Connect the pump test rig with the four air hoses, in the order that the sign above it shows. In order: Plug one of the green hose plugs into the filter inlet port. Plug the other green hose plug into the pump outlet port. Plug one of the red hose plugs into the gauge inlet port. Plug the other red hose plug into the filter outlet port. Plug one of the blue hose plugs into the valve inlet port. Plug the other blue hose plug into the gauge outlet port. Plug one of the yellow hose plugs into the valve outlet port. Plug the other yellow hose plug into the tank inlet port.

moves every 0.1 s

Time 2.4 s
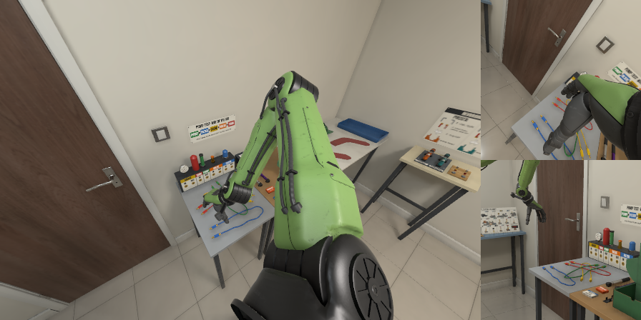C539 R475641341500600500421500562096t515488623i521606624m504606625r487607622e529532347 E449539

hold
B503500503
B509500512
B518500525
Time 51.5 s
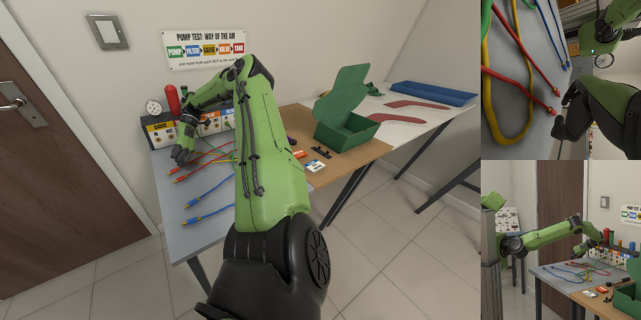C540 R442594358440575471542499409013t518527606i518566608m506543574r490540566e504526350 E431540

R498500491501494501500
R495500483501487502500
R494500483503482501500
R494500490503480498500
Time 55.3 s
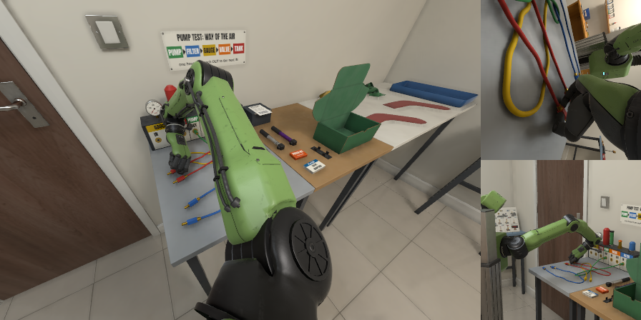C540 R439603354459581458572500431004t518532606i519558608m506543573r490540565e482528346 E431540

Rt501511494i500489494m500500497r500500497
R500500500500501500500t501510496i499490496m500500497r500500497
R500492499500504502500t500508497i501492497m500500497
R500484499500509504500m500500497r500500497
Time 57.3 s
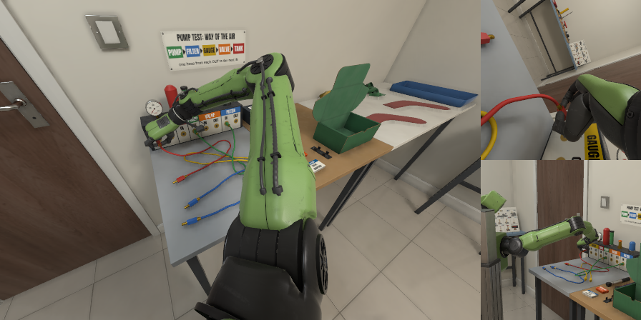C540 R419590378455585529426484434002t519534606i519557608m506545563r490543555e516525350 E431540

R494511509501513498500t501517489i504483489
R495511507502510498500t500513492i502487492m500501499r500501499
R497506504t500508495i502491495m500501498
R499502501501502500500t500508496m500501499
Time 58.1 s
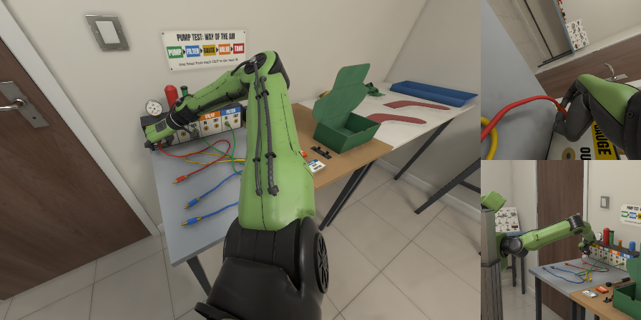C540 R417594382462585537417486446003t519534606i518558608m506546562r490544556e513524350 E431540

R497499506497502490500
R496499507497502489500
R496500505499502493500
R498500504501501496500
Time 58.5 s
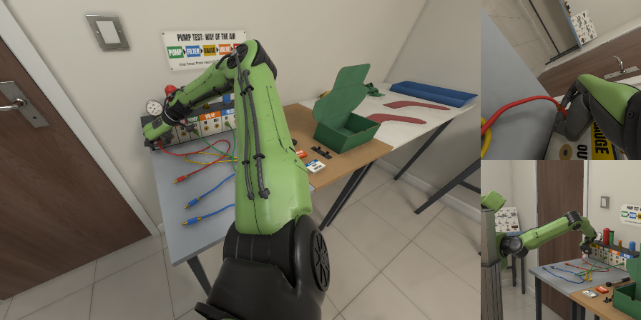C540 R417594384474590535414495449003t519534606i518557608m506546562r490544556e504520348 E431540

R498500504502500497500
R498500503503500499500
R498499502503500501500
R499499502503500503500
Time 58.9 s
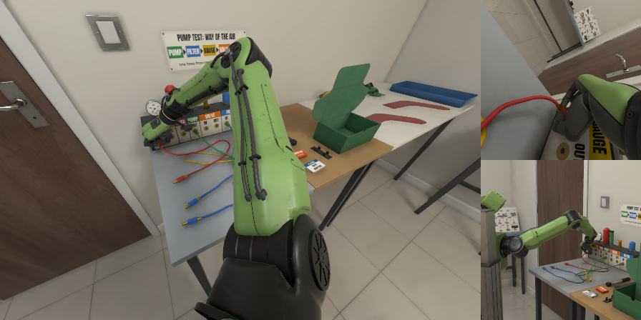C540 R416594385475589538414498448003t519534606i518558608m506546562r490544556e502519347 E431540

R500500503504500504500t501510494
R499500503505500504500t500512493i502489494
R499499504505501504500t501514492i503487492
R499499506504501502500t501516491i503485491
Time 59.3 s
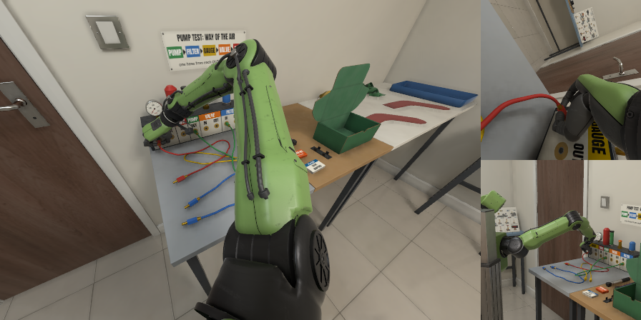C540 R415594386471585543414497448003t519534606i518558608m506546562r490544556e505520348 E431540

R499499509504501500500t501518489i504483489
R499499509503500499500t501519488i504481488
hold
R500498505
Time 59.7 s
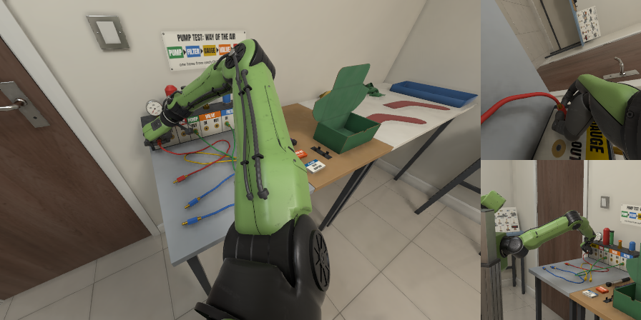C540 R415594388471584546415499448002t520535605i519558608m506546562r490544556e504520348 E431540

R500498505500501500500t500518489i504481487
hold
Rt500518491i504481488
R500499503t500509496i502490495
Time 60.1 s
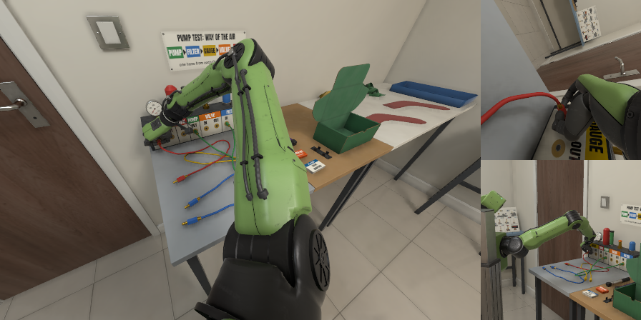C540 R415594388472584546415500448002t520535605i519558608m506546562r490544556e503519348 E431540

R501500500500500501500t500499500i501500500
R502500497498500502500t500498500i500501500
R504500494496501504500t500497500i499503500
R505500491494502506500t500496501i499503500
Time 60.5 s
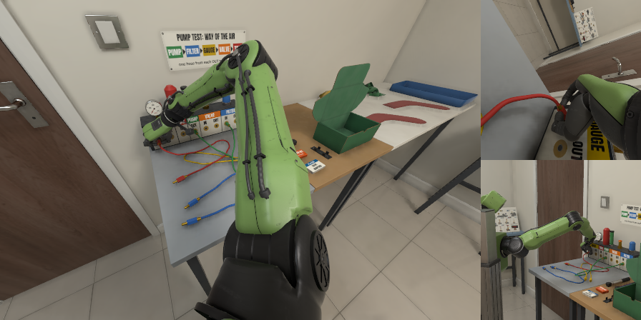C540 R415594386469584544414496448006t520532606i519560608m506546562r490544556e506520348 E431540

R506500489492502507500t499496500i499505499m500499503r500499503
R505500492493502505500t498498500m500499506r500497506
Rt498500500r500497507
Rm500500506r500498506
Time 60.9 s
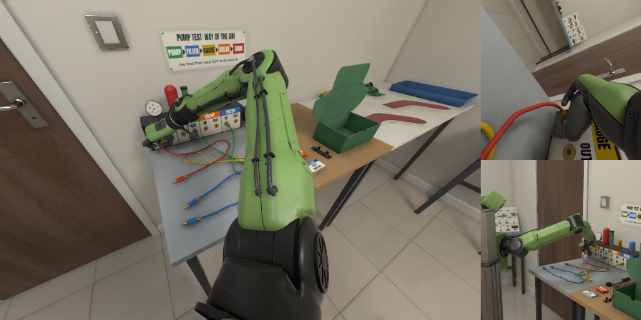C540 R417594383464586537414485451011t519529606i518565608m506544567r490541560e512524350 E431540

Rm500500505r500500504
Rt500501500i500499500m500499505r500500503
Rt500505500i501495500
hold
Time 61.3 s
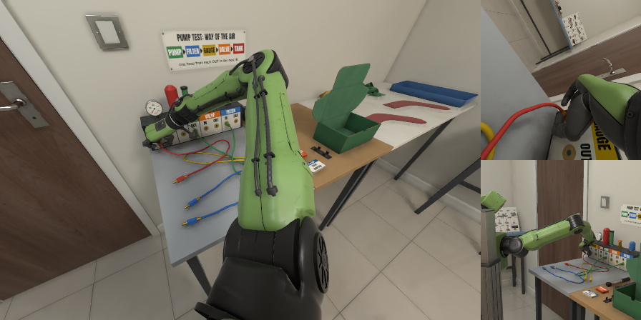C540 R417594383464586537414485451008t518531606i518564608m506543573r490540566e512524350 E431540

R499499500i500495500m500500501
Ri500495500
R499500501501500499500i500495500
R499500503501500498500t500502500i501495500
